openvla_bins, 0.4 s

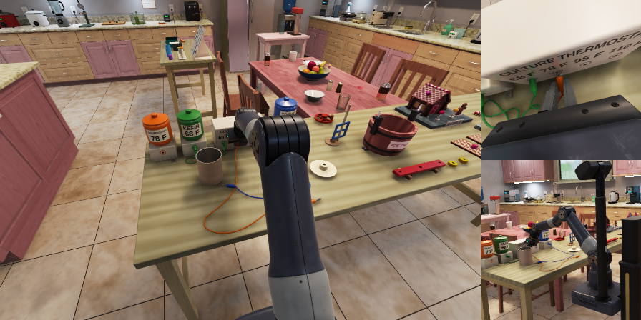R -11 -76 924, -14 29 95, 96 -19 20, 13. Base. Head -14 40. Camera 588, 0 -77 -64

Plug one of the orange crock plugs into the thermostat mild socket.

127 124 132 130 127 129 11 128 128 128 128 128
